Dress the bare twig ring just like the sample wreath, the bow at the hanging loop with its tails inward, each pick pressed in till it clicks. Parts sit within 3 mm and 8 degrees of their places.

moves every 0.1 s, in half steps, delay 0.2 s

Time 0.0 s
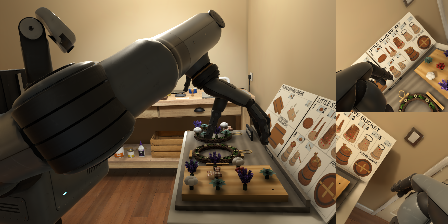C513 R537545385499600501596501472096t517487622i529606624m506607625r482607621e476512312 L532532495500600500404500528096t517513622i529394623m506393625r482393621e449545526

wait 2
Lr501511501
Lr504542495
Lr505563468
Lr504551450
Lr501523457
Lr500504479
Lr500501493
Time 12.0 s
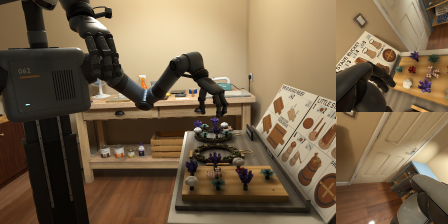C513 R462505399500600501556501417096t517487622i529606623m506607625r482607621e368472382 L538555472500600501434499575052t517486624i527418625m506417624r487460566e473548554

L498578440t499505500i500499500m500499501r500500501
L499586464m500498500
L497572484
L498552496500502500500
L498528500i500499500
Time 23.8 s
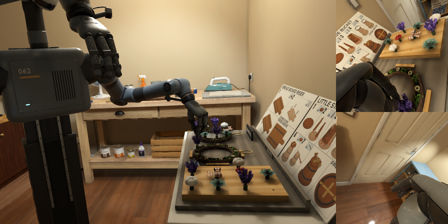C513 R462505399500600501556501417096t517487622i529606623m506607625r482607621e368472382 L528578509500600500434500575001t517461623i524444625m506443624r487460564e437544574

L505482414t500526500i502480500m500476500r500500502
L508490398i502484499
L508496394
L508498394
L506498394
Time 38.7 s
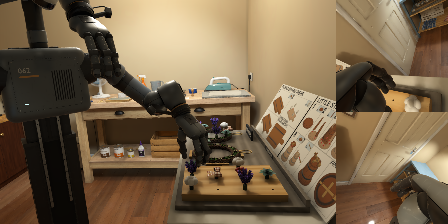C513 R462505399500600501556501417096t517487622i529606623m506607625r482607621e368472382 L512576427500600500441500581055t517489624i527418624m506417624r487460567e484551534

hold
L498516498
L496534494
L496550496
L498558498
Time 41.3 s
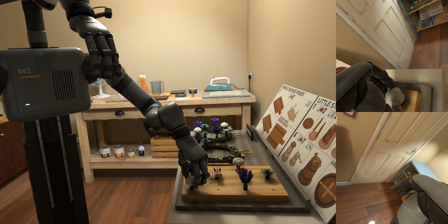C513 R462505399500600501556501417096t517487622i529606623m506607625r482607621e368472381 L511593427500600500441500581029t516474623i526427624m506430623r487460563e479556535

Lt502491498i500506499m500502500r500500497
L500498500t502497499i500503499m500499500
L500484500t501499500i500502500m500498501r500499498
L500466500t501500500i500501500m500497500
L500442498t500501500r500499500
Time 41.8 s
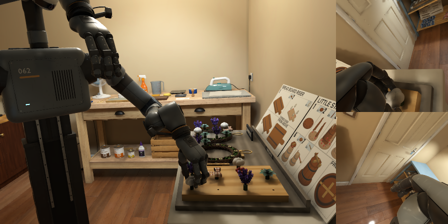C513 R462505399500600501556501417096t517487622i529606623m506607625r482607621e368472381 L512591427500600500441500581029t517474623i526428624m506430624r487459558e479555535

L500424502i500502500m500500501r500500502
L503420518m500501501r500500503
L507428540t500496500i500503500m500502500
L512444568t500497500
L517458589t500498500i500502500
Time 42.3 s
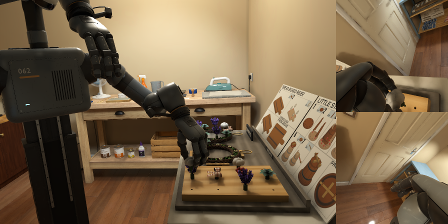C513 R462506399500600501556501417096t517487622i529606623m506607625r482607621e368472381 L512574431500600500441500581030t517476623i526429625m506430625r487459561e483551537

L518474601m500499500
L520484603t501500500r500501501
L520492603r500501502
L520496603i500501499
L520500605t500499500i500501500r500500502
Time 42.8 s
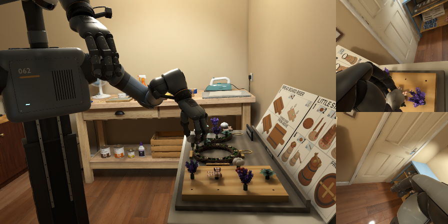C513 R462505399500600501556501417096t517487622i529606623m506607625r482607621e368472381 L518567457500600500441500581031t517476623i526429625m506429624r487459562e471546557

L522506605
L522510603t500499500
L520516601r500500501
L517526593
L515536580r500500501
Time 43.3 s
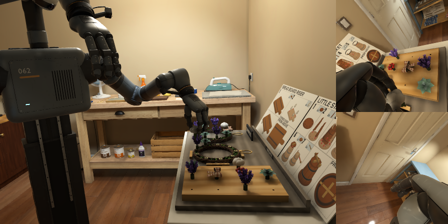C513 R462505399500600501556501417096t517487622i529606623m506607625r482607621e368472381 L524569485500600500441501581031t517477623i526428625m506429624r487459564e452543570

L510540552t500499500
L505536526
L502522508
Lt500499500
hold
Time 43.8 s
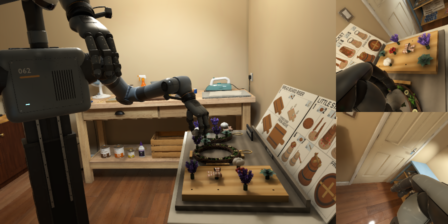C513 R462505399500600501556501417096t517487622i529606623m506607625r482607621e368472381 L526578498500600500441500581032t517477624i526428625m506429624r487459565e444543573

hold
L498518502
L498536502i500501500
L498544502
L498544502500502500500
L498536500
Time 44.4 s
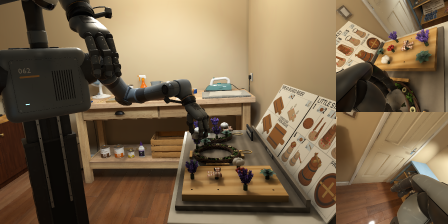C513 R462505399500600501556501417096t517487622i529606623m506607625r482607621e368472381 L526583498500600500441500581032t517477624i526428625m506429624r487459565e443545572

L498528500
L500522500
L500518500
L500512500
hold
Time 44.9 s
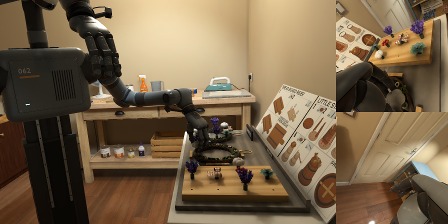C513 R462505399500600501556501417096t517487622i529606623m506607625r482607621e368472381 L526591498500600500442500581032t517477624i526428625m506429624r487459565e441546571

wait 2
Lt500499500i500501500
Lt500499500i500501500
Lt500501500i500499500m500499500
Lt500502500i500498500m500498500
Lt500503500i500497500m500497500
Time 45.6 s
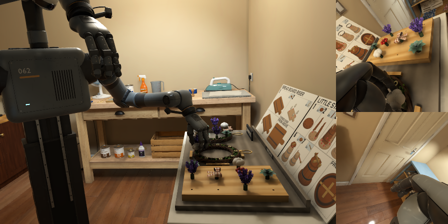C513 R462505399500600501556501417096t517487622i529606623m506607625r482607621e368472381 L526592498500600500441500581033t517478624i526427625m506429624r487459565e441546571

Lt500503500i500497500m500496500
Lt500504500i500496500
Li500498500m500498500r500500501
Lm500499500
Lr500500501
L498492500t500503500i500498500m500496501
L498482498i500498499m500496500
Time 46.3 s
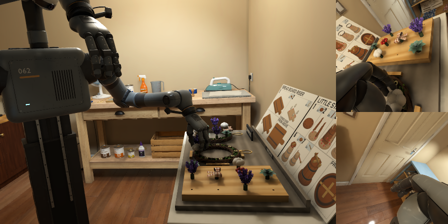C513 R462505399500600501556501417096t517487622i529606623m506607625r482607621e368472381 L526592498500600500441500581043t517483624i526423625m506424624r487460566e441546571

L498474496m500497500
L498470498
L500476500t500493500i499506500m500507500
L500486500t500487500i499512500m500512500
Lt500488500i499511500m500512500
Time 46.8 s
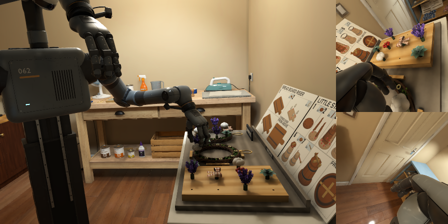C513 R462505399500600501556501417096t517487622i529606623m506607625r482607621e368472381 L526586497500600500441500581041t516482624i526424625m506424625r487460566e442545572

L500498500t500496500i500505500m500505500
Lt501494498i500503499m500503499
Lt500499500i500501500m500502500
Lt500497500i500504500m500504500
Lt500498501i500503501
Lt500497500i500501500m500501500
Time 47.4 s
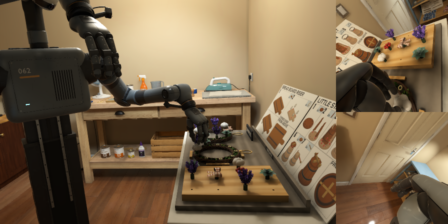C513 R462505399500600501556501417096t517487622i529606623m506607625r482607621e368472381 L526586497500600500441500581020t517471624i525435624m506435624r487460566e442545572

Lt500499500i500501500m500501500
Lt500495498i500503499m500502499
Lt502482494i499510497m500508497r500500498
Lt500499500i500502500m500502500r500500501
Lt501494498i500502499m500503499r500500499
Lt499509503i500496502m500497502r500500501
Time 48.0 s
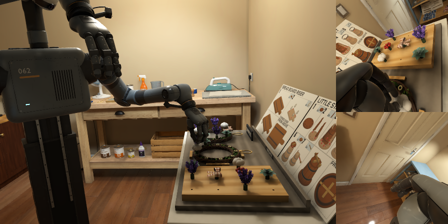C513 R462505399500600501556501417096t517487622i529606623m506607625r482607621e368472381 L526586497500600500441500581001t518459621i525442623m506441623r487460565e442545572

L500508500t499502502i500501501m500502501
L498516500
L498522502t500497501i500504500m500504500
L496522504t500501500m500504500
L494522506i500499500
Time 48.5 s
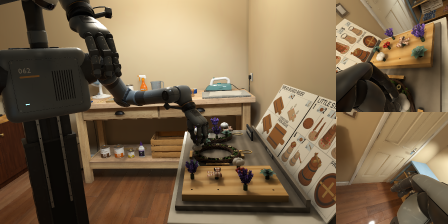C513 R462505399500600501556501417096t517487622i529606623m506607625r482607621e368472381 L526587497501600499442501581006t517465624i525442625m506442624r487460566e442545572

Lm500504501
hold
Lm500504500
Lm500505500
L496506502t500493498i500503499m500503499
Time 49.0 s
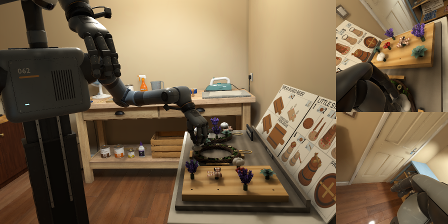C513 R462505399500600501556501417096t517487622i529606623m506607625r482607621e368472381 L526588497502600499442502581008t517467624i525441625m506444625r487460566e441545572

L498486498r500500499
L498460486t500499499i500498500m500498499
L497438468500504502500t500515502i501485502m500484501r500501500
L490444440500508500500t500526502i502476501m500474501r500500501
L485460414500508500500t500524501i502479500
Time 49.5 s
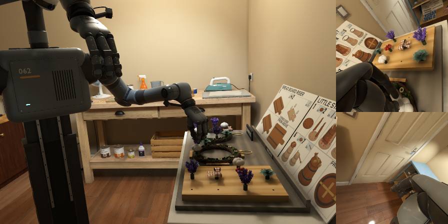C513 R462505399500600501556501417096t517487622i529606623m506607625r482607621e368472382 L525580494500600500442500582010t517466623i525438625m506440624r487460566e445544572

L482478399500508500500m500486499
L482488395500510500500
L480496393500512500500
L480500395500510500500m500499500
L480502399498508500500
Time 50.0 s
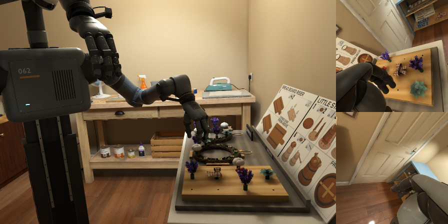C513 R462505399500600501556501417096t517487622i529606623m506607625r482607621e368472382 L519574465500600501451499587056t517489624i527417625m506417624r487460567e462546563

L481504407498508500500
L485508426498506500500
L490510448498504500500
L495508472
hold
